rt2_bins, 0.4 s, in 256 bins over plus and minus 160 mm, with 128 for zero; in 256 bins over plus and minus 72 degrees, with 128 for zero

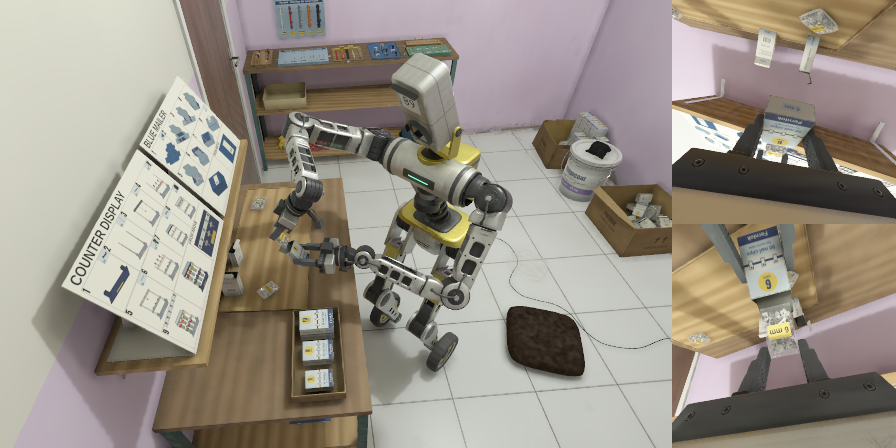R 522 -216 282, 33 -47 -82, 82 57 0, 40. L 486 -165 183, 58 -81 -8, 81 58 -1, 51. Base. Camera 965 527 1104, -49 -53 -69, -70 71 -4

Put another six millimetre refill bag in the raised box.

0 120 139 104 127 128 128 170 128 128 128 128 128 128 141 128 128 128
